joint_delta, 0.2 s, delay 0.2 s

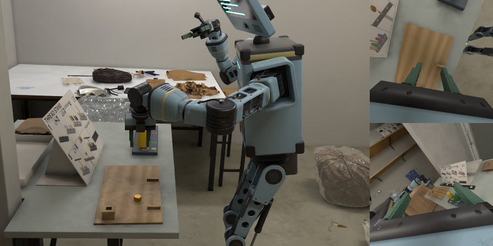R joints 34 59 31 125 -58 73 13, 324 -306 510, 48 87 -13, 77 -49 -41, 110. L joints 82 59 -72 93 -90 86 -46, 482 345 162, 4 -20 -98, -98 -20 0, 48. Torso joints 512. Base. Camera 267 1682 724, 3 -94 -33, -100 -5 5

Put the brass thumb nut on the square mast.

L457546479440452478406500 B500500500
